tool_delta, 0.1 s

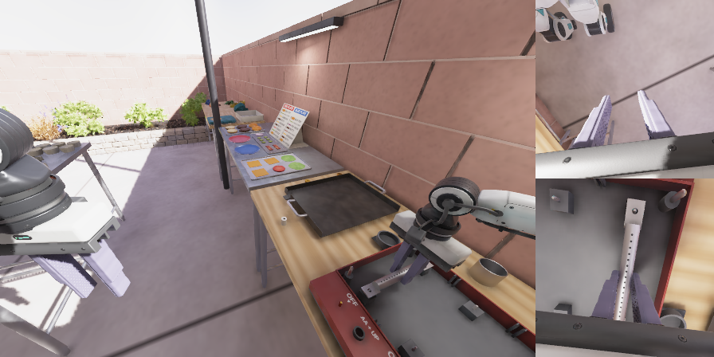R 355 465 272, 0 100 -1, -34 1 94, 21. L -279 314 162, 0 100 0, -100 0 -3, 47. Base. Camera 1379, 0 52 85, 100 0 0

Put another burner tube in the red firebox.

R500499505500500500479 L500500500500500500500 B500500500
